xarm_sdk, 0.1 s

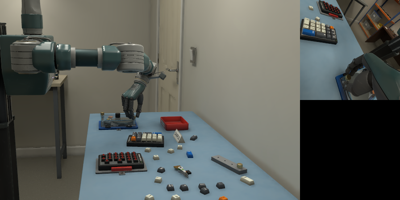R 442 65 906, 1 -1 -100, -74 -67 0, 21, tips 15 29 125, 23 64 125, 7 65 125, -10 40 66, -22 39 59. Base. Camera 297 -1285 1246, 15 97 -20, 99 -15 1
arm.set_servo_cartesian([442.4, 64.8, 906.1, 179.9, -0.7, -48.1])
arm.set_gripper_position(186)
arm.move_thumb(15.0, 28.5, 124.6)
arm.move_index(23.1, 64.5, 125.4)
arm.move_middle(6.5, 64.6, 125.3)
arm.move_ring(-9.9, 40.1, 65.7)
arm.move_little(-21.7, 39.4, 59.4)
base.move(0.0, 0.0, 0.0)

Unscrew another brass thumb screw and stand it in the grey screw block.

arm.set_servo_cartesian([442.4, 64.5, 905.8, 180.1, -0.2, -73.6])
arm.set_gripper_position(188)
arm.move_thumb(14.9, 28.7, 124.6)
arm.move_middle(6.6, 64.6, 125.2)
arm.move_ring(-9.9, 40.0, 65.3)
arm.move_little(-20.6, 38.7, 59.6)
base.move(0.0, 0.1, 0.0)
